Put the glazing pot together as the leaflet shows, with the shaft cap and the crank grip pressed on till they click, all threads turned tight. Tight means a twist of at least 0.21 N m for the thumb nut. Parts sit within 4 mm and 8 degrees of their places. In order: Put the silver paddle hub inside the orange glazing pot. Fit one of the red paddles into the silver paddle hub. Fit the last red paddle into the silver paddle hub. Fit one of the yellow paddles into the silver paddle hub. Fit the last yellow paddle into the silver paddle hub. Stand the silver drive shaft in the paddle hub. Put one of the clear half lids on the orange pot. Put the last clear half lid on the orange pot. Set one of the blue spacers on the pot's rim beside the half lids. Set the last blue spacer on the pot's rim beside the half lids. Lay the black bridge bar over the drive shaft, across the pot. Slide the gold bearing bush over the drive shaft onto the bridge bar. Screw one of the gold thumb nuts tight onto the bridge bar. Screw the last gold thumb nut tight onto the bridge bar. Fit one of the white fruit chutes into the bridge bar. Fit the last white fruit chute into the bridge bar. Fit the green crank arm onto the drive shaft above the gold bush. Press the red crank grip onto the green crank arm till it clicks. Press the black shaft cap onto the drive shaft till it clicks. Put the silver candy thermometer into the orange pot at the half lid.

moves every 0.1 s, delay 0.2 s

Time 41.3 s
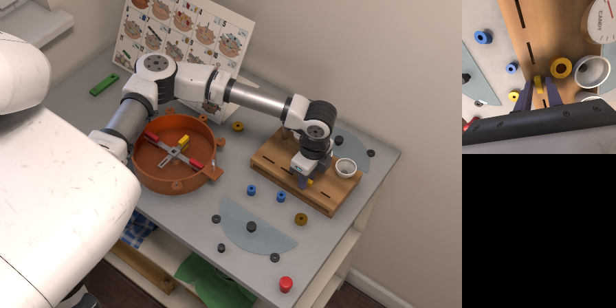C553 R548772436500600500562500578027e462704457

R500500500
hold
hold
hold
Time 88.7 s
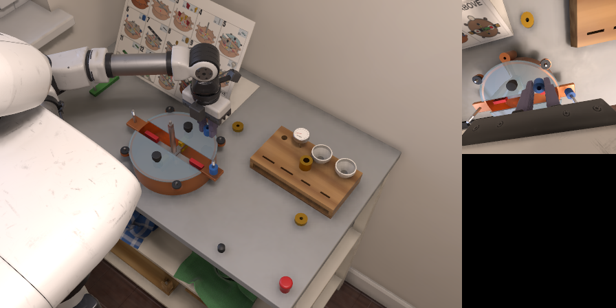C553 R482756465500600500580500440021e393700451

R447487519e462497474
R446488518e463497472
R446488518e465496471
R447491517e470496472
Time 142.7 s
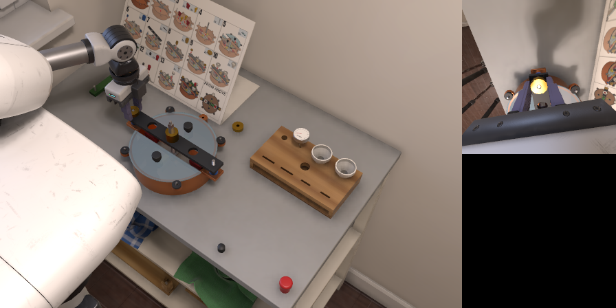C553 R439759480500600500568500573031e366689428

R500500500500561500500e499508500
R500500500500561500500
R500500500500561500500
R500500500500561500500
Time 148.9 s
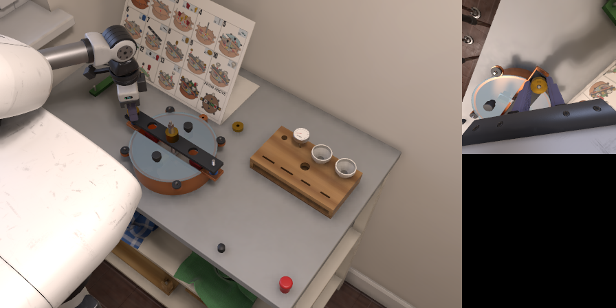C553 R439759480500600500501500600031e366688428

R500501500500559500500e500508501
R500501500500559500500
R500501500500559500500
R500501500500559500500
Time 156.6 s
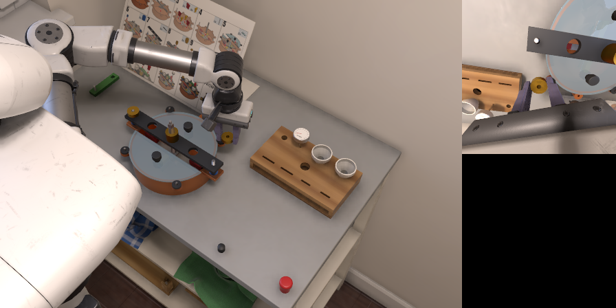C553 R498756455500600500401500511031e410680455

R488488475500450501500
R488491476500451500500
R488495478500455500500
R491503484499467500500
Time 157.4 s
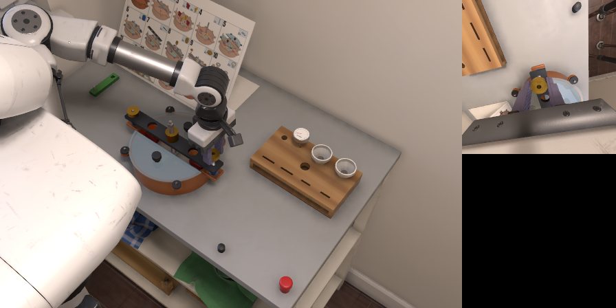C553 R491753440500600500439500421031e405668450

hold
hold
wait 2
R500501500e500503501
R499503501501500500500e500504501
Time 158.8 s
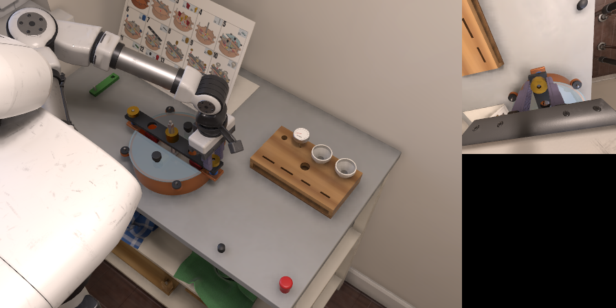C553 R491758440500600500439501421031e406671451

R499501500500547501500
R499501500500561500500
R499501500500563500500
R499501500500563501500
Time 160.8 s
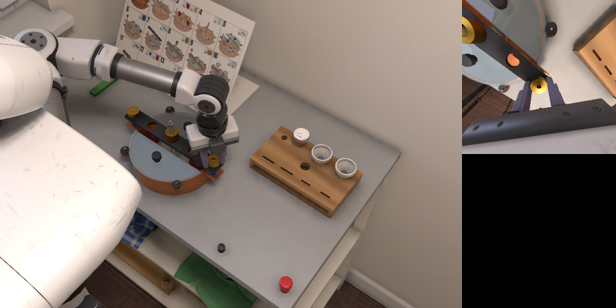C553 R491758440500600500600500498030e403687454

R499501501500563500500
R499501501500563500500
R499501501500563500500
R499501501500563500500
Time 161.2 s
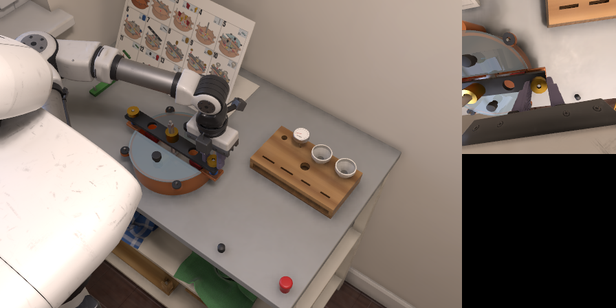C553 R491758440500600500563500422030e403688454

R499501501500559500510e499507500
R500501501500539500508
hold
hold
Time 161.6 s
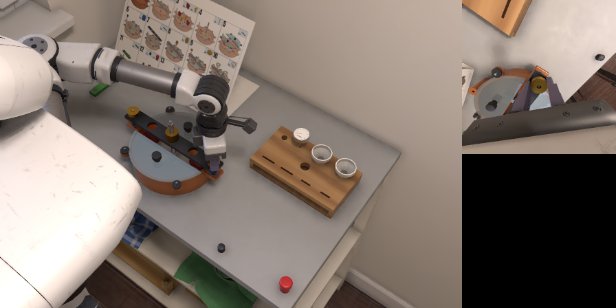C553 R491758440500600500502500400031e403691455

hold
hold
R500500500500496500500
R500499500500477500500
R499499500500455500500
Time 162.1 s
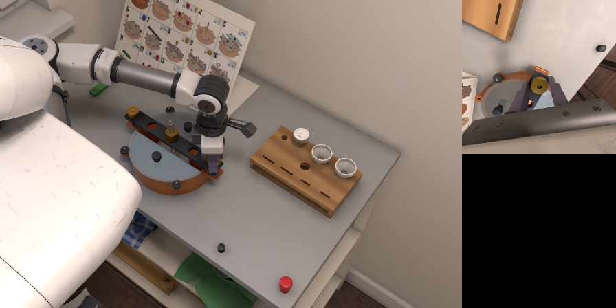C553 R491758440500600500503500400038e403691455

R499499499500441500500
R500500499500438500500e501496500
R500500500500438500500
R500500500500439500500
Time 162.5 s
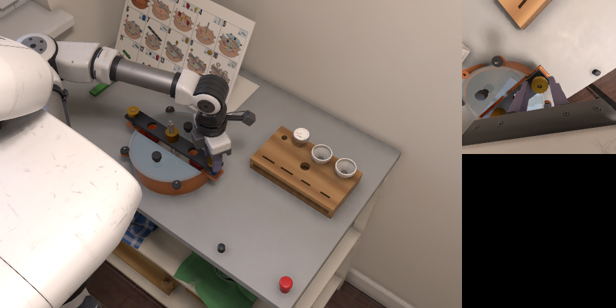C553 R491758440500600500560500420038e403689454

R500500500500439500500
R500499500500438500500
R500500500500438500500e500497500
R500500500500438500500
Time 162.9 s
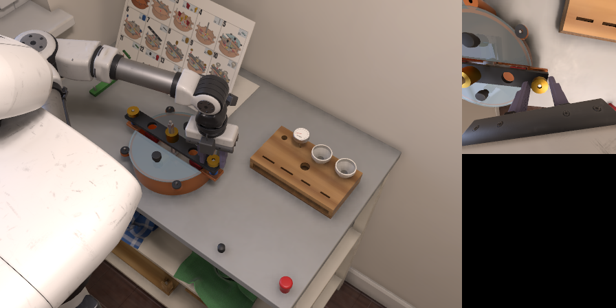C553 R491758440500600500600500492038e403686454

R500500500500438500500
R500500500500438500500
R500500500500439500500
R500500500500439499500
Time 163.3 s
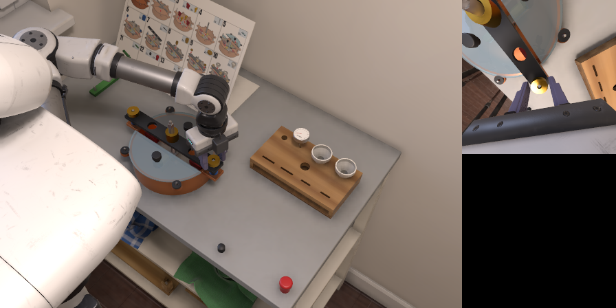C553 R491758440500600500571500571038e404684454

R500500500500438499500
R500500500500438500500
R500500500500438500500
R500500500500439500500e501495499
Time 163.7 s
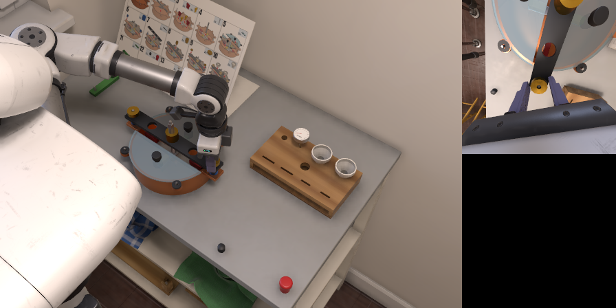C553 R491758440500600500482500598038e404681453

R500500500500438500500
R500500500500438500500
R500500500500438500500
R500500500500443500462
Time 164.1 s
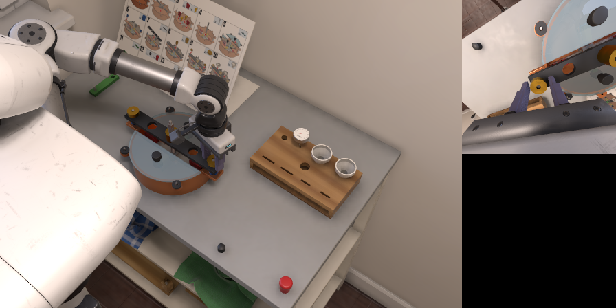C553 R491758440500600500414500551038e405678453

R500500500500462500500
hold
R500500500
R500500500500500500500
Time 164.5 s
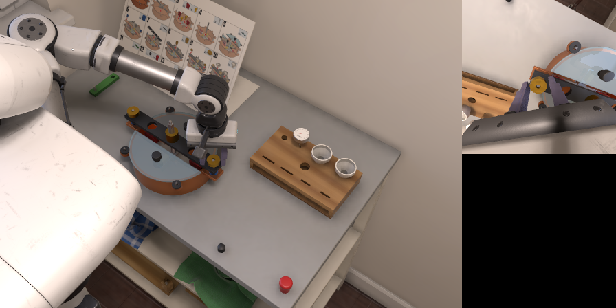C553 R491758440500600500400500499038e405675452

hold
hold
hold
R499500500500524500500
R499500500500548500500
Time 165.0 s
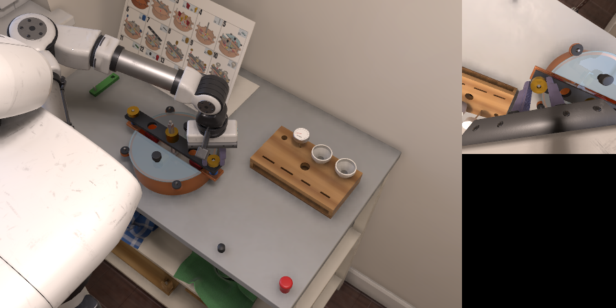C553 R491758440500600500400500498030e405675452

R499500500500561500500
R499500500500562500500
R499500500500562500500
R499500500500562500500
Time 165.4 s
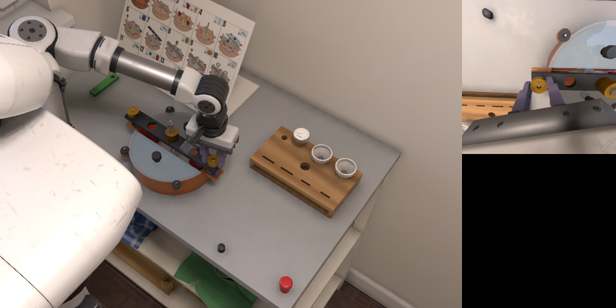C553 R491758440500600500418500557030e404678453

R499500500500562500500e498512502
R499500501501563500500
R499500501501563500500
R499500501501563500500
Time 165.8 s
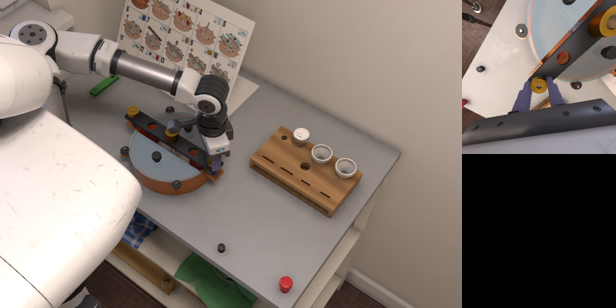C553 R491758440500600500499500600030e404682454

R499500501501562500500
R499500501501562500500
R499500501501562500500
R499500501501563500500e498509501
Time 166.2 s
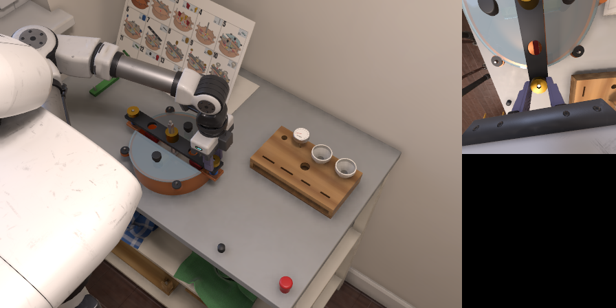C553 R491758440500600500568500574030e403685454

R499500501501563500500
R499500501500563500500
R499500501500562500500
R499500501500562500500
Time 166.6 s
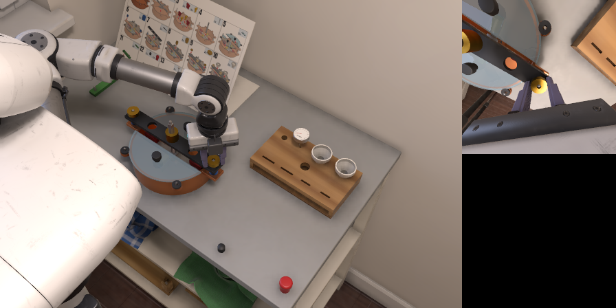C553 R491758440500600500599500486030e403688455

R499500501500562500500
R499500501500563500500
R499500501500563500500
R499500501500559500510e498507500
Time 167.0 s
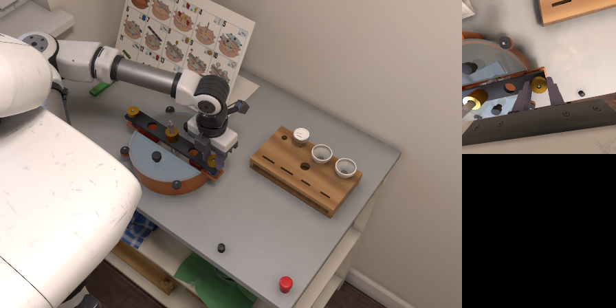C553 R491758440500600500563500423030e403689455

R500500501500538500508
R500500501500516500500
hold
R499500501500501500500
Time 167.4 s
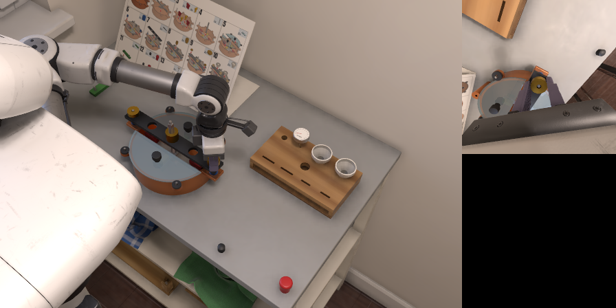C553 R491758440500600500502500400030e403691455

hold
R500500499500496500500
R501500499500476500500
R500500500500454500500
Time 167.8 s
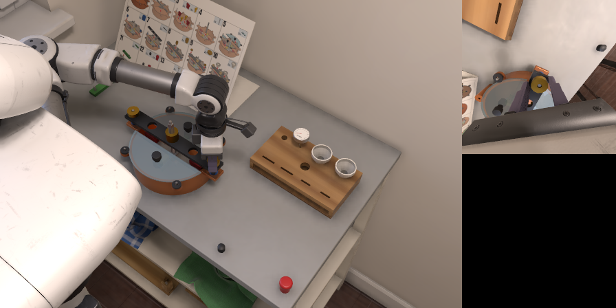C553 R491758440500600500503500400038e403691455

R500500501500442500500
R500500500500439500500
R500500500500438500500
R500500500500438500500e500499500
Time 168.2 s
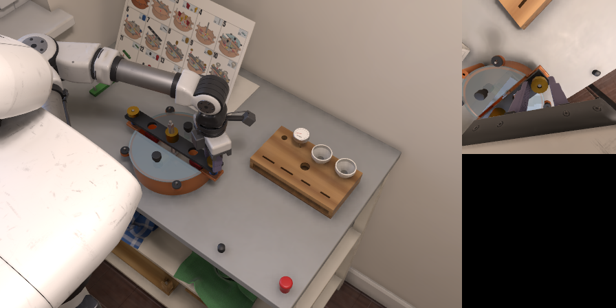C553 R491758440500600500568500427038e403689455

R500500500500438500500
R500500500500439500500
R500500500500439500500
R500499500500438500500
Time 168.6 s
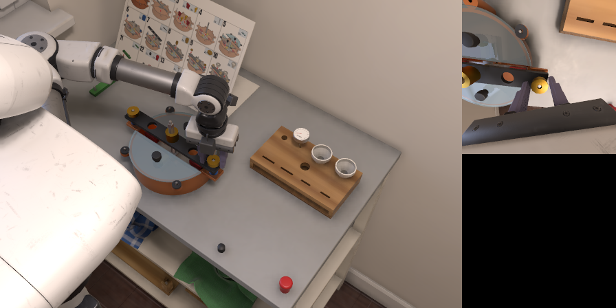C553 R491758440500600500600500503038e403688454

R500500500500438499500
R500500500500438500500
R500500500500438500500
R500500500500438500500
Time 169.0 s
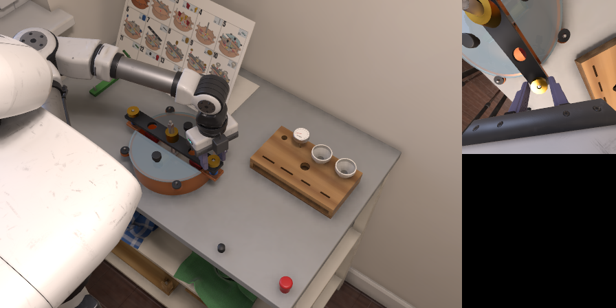C553 R491758440500600500571500571038e403685454

R500500500500439500500
R500500500500439500500
R500500500500438500500e501495499
R500500500500438500500
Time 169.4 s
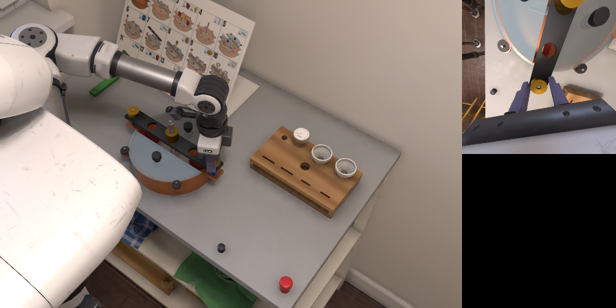C553 R491758440500600500483500598038e404681454

R500500500500438500500
R500500500500438500500
R500500500500438500500
R500500500500443500462
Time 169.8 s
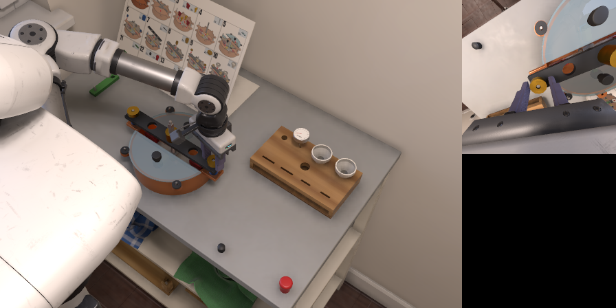C553 R491758440500600500414500551038e405678453

R500500500500463500500
R500500500500484500500
hold
hold
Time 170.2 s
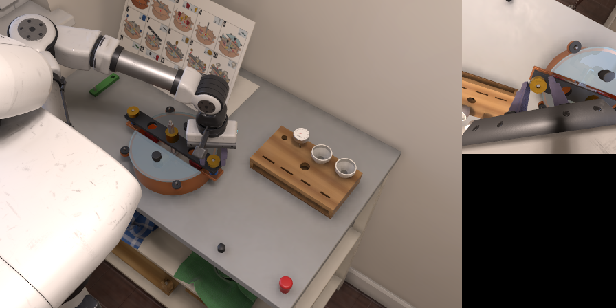C553 R491758440500600500400500499038e405676452

hold
hold
hold
R499500500500524500500e498507501
R499500500501548500500
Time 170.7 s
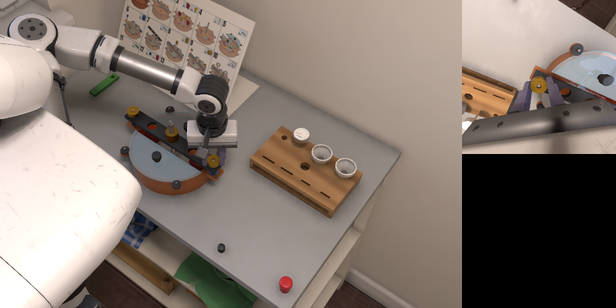C553 R491758440500600500400500498030e405676452

R499500500501561500500
R499500500500562500500
R499500500500563501500
R499500500500563501500
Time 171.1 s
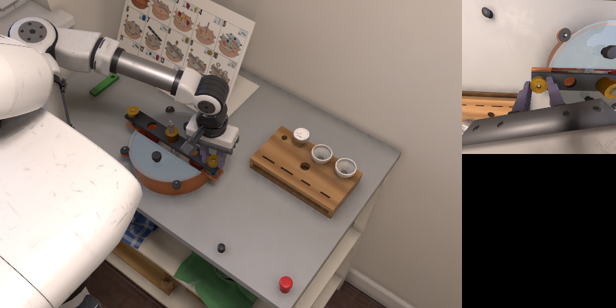C553 R491758440500600500417500556030e404679453

R499500500500563500500
R498500500500562500500
R498500500501562500500
R498500501501563501500
